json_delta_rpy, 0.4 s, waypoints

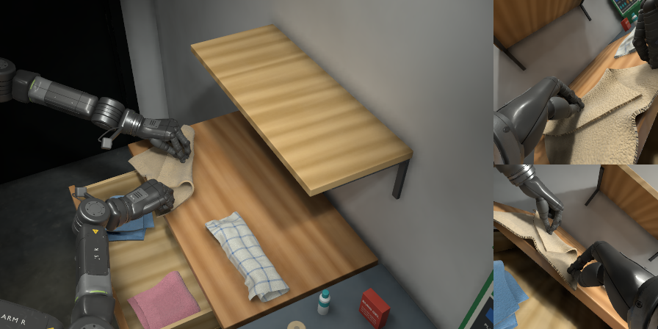R 573 -1 795, 52 15 -84, 80 24 54, 0, tips 15 48 122, 24 46 124, 8 49 125, -10 43 56, -22 41 51. L 672 139 800, 43 -31 -85, -69 50 -53, 0, tips 14 -46 124, 24 -47 125, 7 -53 127, -10 -43 56, -22 -42 51. Base. Camera 348 -911 1771, 32 66 -68, 89 -45 -1

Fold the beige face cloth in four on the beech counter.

{"right": {"position": {"x": -2.2, "y": -2.4, "z": -1.1}, "rotation": {"roll": 0.1, "pitch": 0.0, "yaw": -0.2}, "grip": 0.01, "thumb": {"thumb_x": 2.0, "thumb_y": 13.7, "thumb_z": -6.3}, "index": {"index_x": -3.9, "index_y": -9.1, "index_z": -4.1}, "middle": {"middle_x": -2.8, "middle_y": -9.9, "middle_z": -5.7}, "ring": {"ring_x": -0.2, "ring_y": 0.2, "ring_z": -0.4}, "little": {"little_x": 0.3, "little_y": 0.1, "little_z": 0.7}}, "left": {"position": {"x": -1.8, "y": -0.7, "z": -0.1}, "thumb": {"thumb_x": 1.9, "thumb_y": -11.3, "thumb_z": -4.0}, "index": {"index_x": -2.4, "index_y": 5.8, "index_z": -2.5}, "middle": {"middle_x": -1.3, "middle_y": 9.7, "middle_z": -4.9}, "ring": {"ring_x": -0.2, "ring_y": -0.3, "ring_z": -0.1}, "little": {"little_x": 0.8, "little_y": 0.8, "little_z": 0.6}}}
